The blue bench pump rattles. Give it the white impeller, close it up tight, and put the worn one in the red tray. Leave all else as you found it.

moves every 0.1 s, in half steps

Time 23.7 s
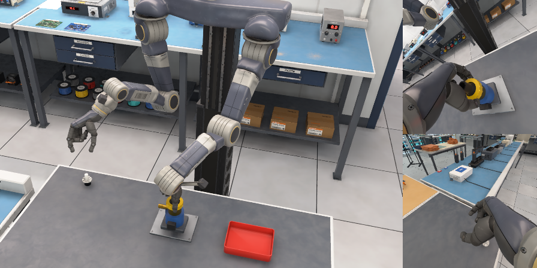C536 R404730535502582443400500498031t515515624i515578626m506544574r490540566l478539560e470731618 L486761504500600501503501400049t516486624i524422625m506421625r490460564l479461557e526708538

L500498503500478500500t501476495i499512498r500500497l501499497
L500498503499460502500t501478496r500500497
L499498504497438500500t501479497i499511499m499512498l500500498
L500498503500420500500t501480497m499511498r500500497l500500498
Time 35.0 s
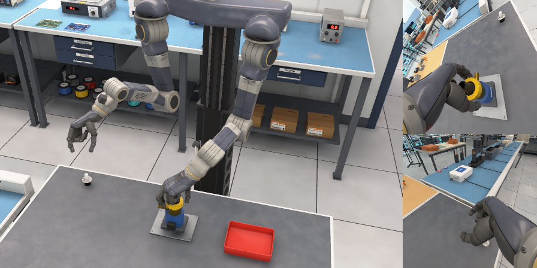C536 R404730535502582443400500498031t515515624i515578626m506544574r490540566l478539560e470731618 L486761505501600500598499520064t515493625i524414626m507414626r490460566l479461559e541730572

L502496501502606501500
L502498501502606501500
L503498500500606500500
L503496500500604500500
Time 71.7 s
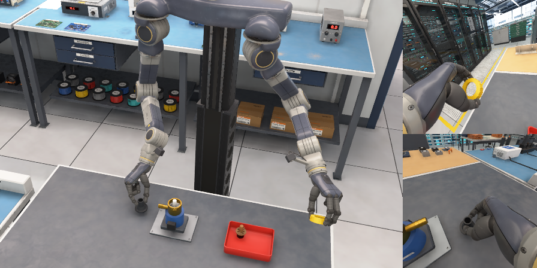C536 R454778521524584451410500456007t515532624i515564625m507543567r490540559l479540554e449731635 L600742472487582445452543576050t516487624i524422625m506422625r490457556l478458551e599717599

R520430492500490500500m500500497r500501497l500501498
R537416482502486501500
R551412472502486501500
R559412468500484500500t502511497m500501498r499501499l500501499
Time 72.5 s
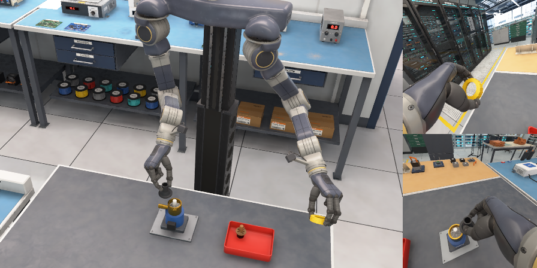C536 R479746508534584458422500438008t515532624i515564625m507545563r490542556l478542551e474731622 L600742472487582445451543576050t516487624i524422625m506422625r490457556l478458551e599717599

R558488470497490500500e541486473
R533498484
L498498503
hold
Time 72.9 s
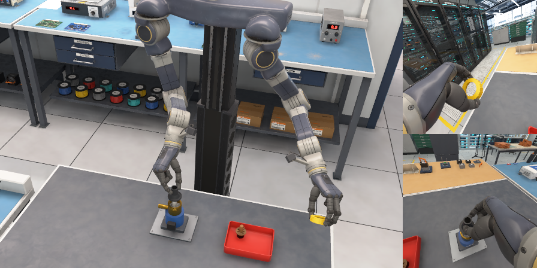C536 R485746505535584459424500435008t515532624i515564625m507545562r490543556l478542551e480729618 L600742472487582445452543576050t516487624i524422625m506422625r490457556l478458551e598717599

hold
R499508504 Lt499481497i499509499
R499518504
R498524503
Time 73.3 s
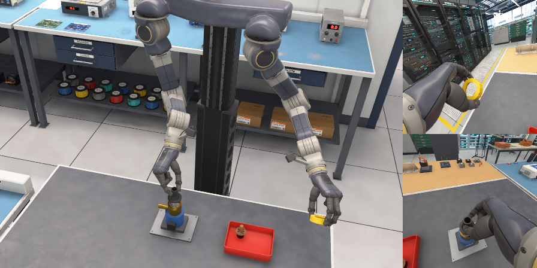C536 R485748505535584458424500435008t515532624i515564625m507545562r490543556l478542551e479729619 L600742472487582445451543576050t515487624i524422625m506422626r490457556l478458551e598717599

R498522503
R498522503
R498522503
R498516503
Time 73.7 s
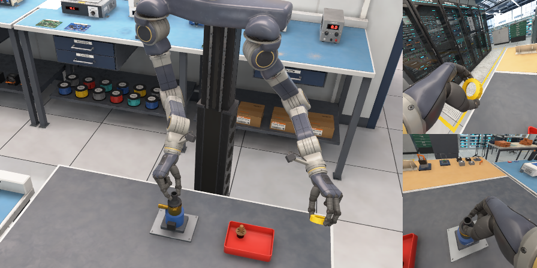C536 R485753505535584458424500435008t516532624i515564625m507545562r490543556l478542551e477730620 L600742472487582445452543576050t515487624i524422625m506422626r490457556l478458551e598717599

R499510502
Lt502481497m500510498
hold
hold
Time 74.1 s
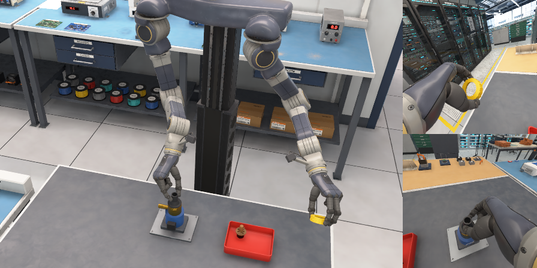C536 R485754505535584458424500435008t516532624i516564625m507545562r490543556l478542551e476730620 L600742472487582445451543576050t515487624i524422625m506422626r490457556l478458551e598717599

Rt501508498i501492498
R498500503501502498500t500503499i500497499
R498500503500504500500t500499500i500501500
R499500502500504500500t500498500i500502500 L496498502
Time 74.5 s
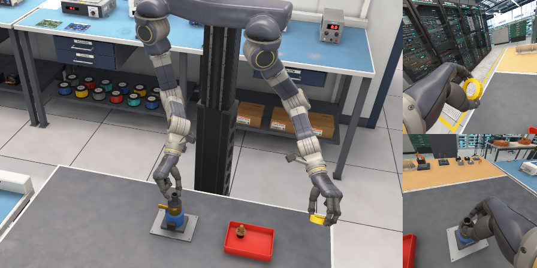C536 R485754505534584458423500436010t516530624i515565625m507545562r490543556l478542551e477730620 L600742472487582445451543576050t516487624i524422625m506422626r490457556l478458551e598717599

R500498503t500497500i500504500 L485498507502498501500
R499496504500502500500t500496500i500505500 L468498512507492505500
R498492503t500494500i500505500m500499505r500498503l500499502 L443498519511484508500
R499484502m500498507r500497504l501498505 L421498523516478509500
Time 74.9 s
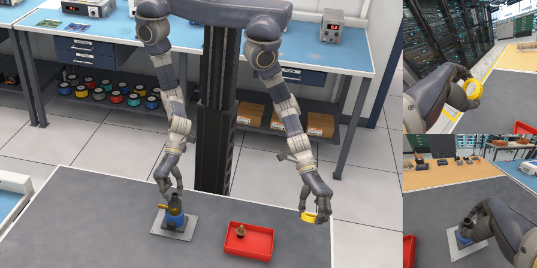C536 R485753505534584458422500437018t516525624i515570625m507544565r490542558l478541553e477730620 L591742475487585449444536574050t516487624i524422625m506422626r490457556l478458551e590722599

R499474502m499499508r500499505l500499504 L401498526519474511500e393550475
R497466505500502500500t500497500i500501500m499500506r500499503 L391498531521468512500e385542466
R484460509500506500500m500500505r500500502l500500502 L387498533524466512500e367532461
R471458514500512500500m500500502r500500502 L387498533525466510500
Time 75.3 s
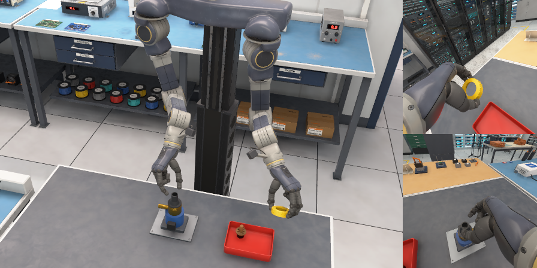C536 R483746506533584457420500440021t515522624i516572625m506543573r490540562l478540557e479729619 L568742481490591460425520563050t516487624i524422625m506422626r490457556l478458551e565731592

R445472523502516501500m500500502r500500502 L384502536523466509500
R421490533502520501500r500500502l500500502 L382502537523464509500
R405500539502522501500r500500502 L380500536523464506500
R399500540500524500500r500500502 L379498533524464504500
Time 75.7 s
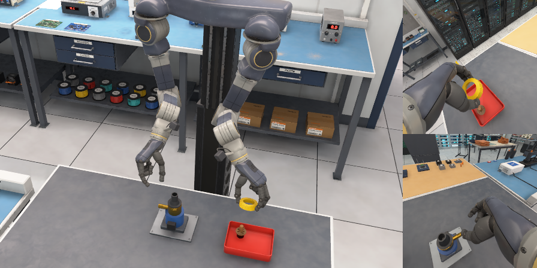C536 R465744512525585453412500453021t515521624i516572625m506543574r490541564l478540559e474731622 L543743488494596474410506543050t516487624i524422625m506422626r490457556l478458551e530728587

R398500541500524500500r500500502 L379500533524464504500
R401500541500524500500l501499501 L382500533522462503500
R399498540499524502500 L385500532522462500500
R399498540499524502500 L385500532522462500500
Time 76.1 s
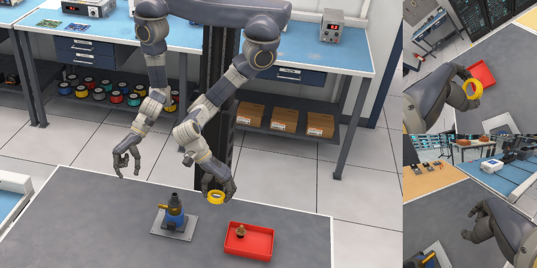C536 R442744520516584449405499469021t515521624i516572625m506543574r490540566l479539560e464732627 L517743496498599488401499515050t516487624i524422625m506422626r490457556l478458551e508716581

R399500540497524500500 L386504530520462499500e418420467
R402500539496524499500 L389506530518464498500e418406467
R401500541496524499500 L396508530513468499500e436412470
R404500540498524499500 L413510527507472500500e463436469
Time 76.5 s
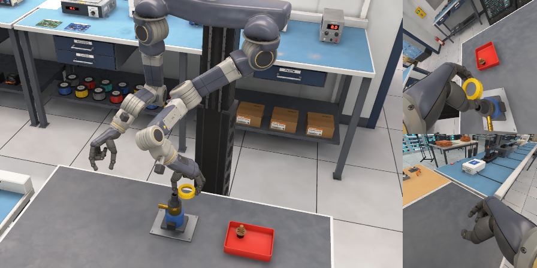C536 R422744528508583445401500485021t515521624i516572625m506543574r490540566l479539560e458732632 L496745501501600499400500492050t516487624i524422625m506422626r490457556l478458551e492698575

R418498533498520499500 L439510521502478501500e482462473
R438498525497516500500 L462506513499486502500
R468498514497510500500 L483504507500494503500
R491498506
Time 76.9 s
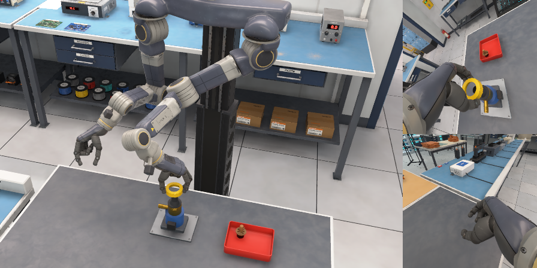C536 R407744533502582443400500497021t515521624i516572625m506543574r490540566l479539560e459732632 L486746505500600500402500480050t516487624i524422625m506422626r490457556l478458551e490693571

hold
R503500502
hold
hold
hold
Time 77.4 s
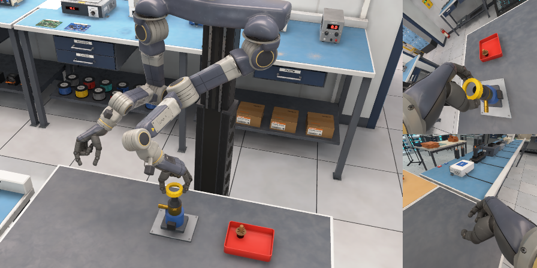C536 R407744533502582443400500497021t515521624i516572625m506543574r490540566l479539560e459732632 L486746505500600500402500480050t516487624i524422625m506422626r490457556l478458551e490693571

R506498502
R507498500 L504500501
hold
L504498501
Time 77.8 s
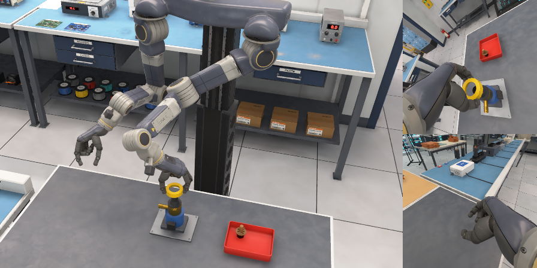C536 R408744533502582443400500497021t515521624i516572625m506543574r490540566l479539560e459732632 L486746504500600500402500480050t516487624i524422625m506422626r490457556l478458551e490693571

hold
hold
L504506501503498500500
L506516499506498499500
L506528499
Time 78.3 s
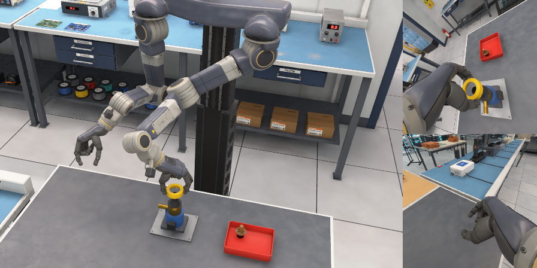C536 R408744533502582443400500497021t515521624i516572625m506543574r490540566l479539560e459732632 L486748504500600502402501479050t516487624i524422625m506422626r490457556l478458551e490693569

L503538500
L502540501
L503536502
L503528502
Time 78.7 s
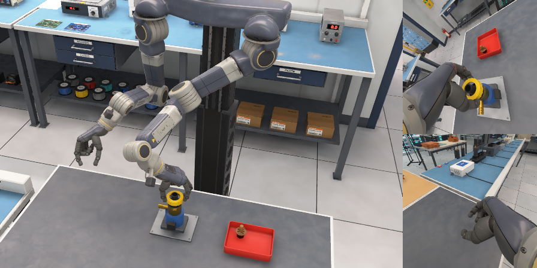C536 R408744533502582443400500497021t515521624i516572625m506543574r490540566l479539560e459732632 L486756504501600502402501480050t516487624i524422625m506422626r490457556l478458551e492695567

L503520502
L502514501
L502510501500504500500
L502510501500516500500
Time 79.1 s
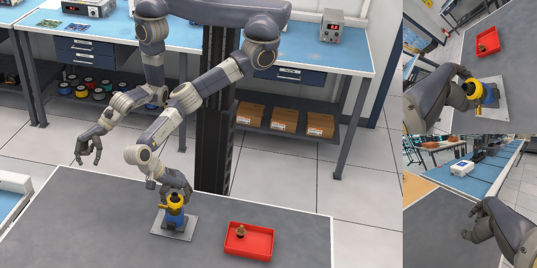C536 R408744533502582443400500497021t515521624i516572625m506543574r490540566l479539560e459732632 L486759504500600502402501480050t516487624i524422625m506422626r490457556l478458551e493696567

L502510501502534501500
L502510501502556501500e508530555
L503508502501576498500e516542575
L503502502498594499500e534556587
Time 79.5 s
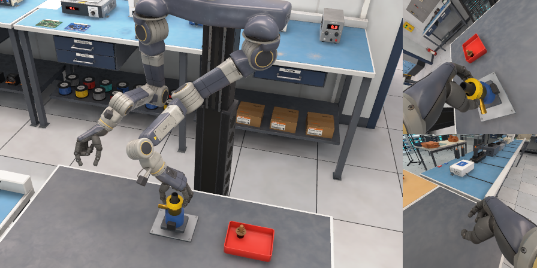C536 R408744533502582443400500497021t515521624i516572625m506543574r490540566l479539560e459732632 L486760504501600503402500519050t516487624i524422625m506422626r490457556l478458551e495702578

L503502502498604499500
L502502501500608500500
L502502501500610500500
L502502504500610500500e592562547
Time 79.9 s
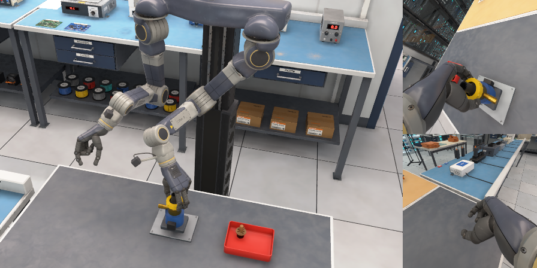C536 R408744533502582443400500497021t515521624i516572625m506543574r490540566l479539560e459732632 L486760504503600501444500583050t517487624i524422625m506423626r490457556l478458551e509716594

L502502504500610500500
L502502504500610500500
L502500504499608502500
L502500504499606502500t498482498i499510499m500510497
